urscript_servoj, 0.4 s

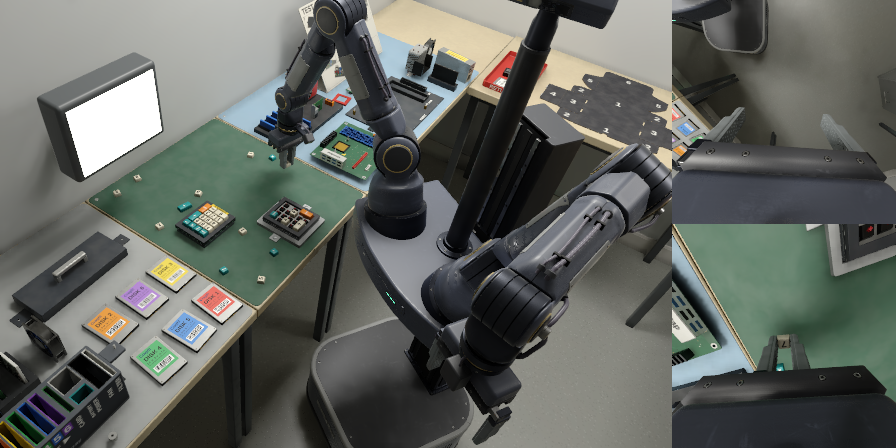R joints 28 22 -39 119 10 25 0, 217 -494 51, 1 -1 -100, 95 33 0, 17. L joints 16 -5 -3 92 -19 87 -19, 326 411 358, 0 0 -100, 0 100 0, 110. Torso joints 550. Base. Camera 707 623 1054, -37 -60 -71, -90 42 11
servoj([0.4851, 0.3762, -0.6788, 2.0856, 0.1786, 0.4342, -0.0022]) # right
rq_move(215) # right
servoj([0.2791, -0.0875, -0.0571, 1.6009, -0.3354, 1.5129, -0.3358]) # left
rq_move(0) # left
set_torso([0.550])
set_base([0.000, 0.000, 0.0000])

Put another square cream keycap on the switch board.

servoj([0.0209, 0.3256, -0.8298, 2.2383, -0.0145, 0.4219, 0.3527]) # right
rq_move(226) # right
set_base([0.000, 0.000, 0.0002])
